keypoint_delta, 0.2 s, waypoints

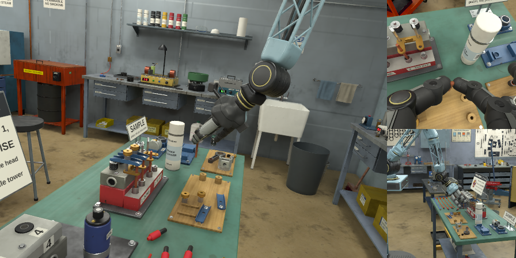R 51 253 831, -55 75 37, 51 -5 86, 1, tips 0 -13 175, 30 94 176, 0 11 177, -30 94 176. Camera 415, 3 27 96, 99 -12 0

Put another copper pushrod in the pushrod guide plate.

R456485503494498487486499481t500513494i500501500m500482491r500501500
